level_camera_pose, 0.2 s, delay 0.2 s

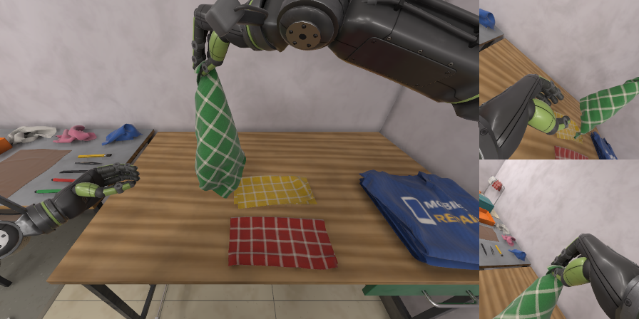R -74 66 393, -45 76 47, -53 -65 54, 0, tips 13 38 124, 21 50 126, 5 50 125, -12 47 122, -27 49 109. L -262 297 326, 97 2 26, 26 1 -97, 34, tips 15 -22 124, 21 -71 126, 4 -71 125, -13 -72 122, -28 -74 109. Base. Head 0 36. Camera 1295, 0 60 80, 100 0 0
R481517348455576547447435554000t500500500i500500500m500500500r500500500l500500500 L434574331597502526526501403034t500500500i500500500m500500500r500500500l500500500 B500500500 E500500

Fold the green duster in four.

R479497354456564563463424552000t508541477i497475488m500489494r500501500l500501500 Li500499500m500499500r500500499 E500501
